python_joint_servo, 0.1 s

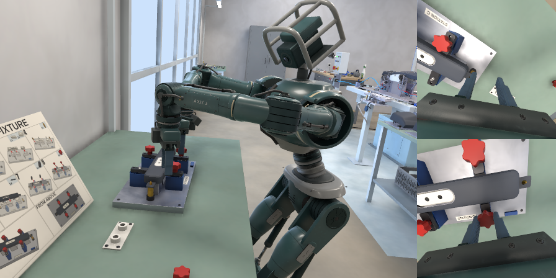R joints 103 17 -100 92 -78 84 84, 452 -22 108, 0 0 -100, -20 -98 0, 29. L joints 104 41 -99 83 100 -91 -134, 530 234 139, 0 0 -100, -8 100 0, 43. Torso joints 357. Base. Camera 622 1113 482, -22 -94 -28, -98 21 7
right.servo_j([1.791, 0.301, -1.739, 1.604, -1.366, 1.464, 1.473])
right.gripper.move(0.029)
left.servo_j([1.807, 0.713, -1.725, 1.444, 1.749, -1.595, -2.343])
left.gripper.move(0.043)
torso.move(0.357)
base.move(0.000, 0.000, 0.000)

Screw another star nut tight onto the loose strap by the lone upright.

right.servo_j([1.820, 0.296, -1.784, 1.598, -1.328, 1.432, 1.954])
right.gripper.move(0.000)
left.servo_j([1.804, 0.712, -1.727, 1.443, 1.747, -1.591, -2.343])
torso.move(0.358)
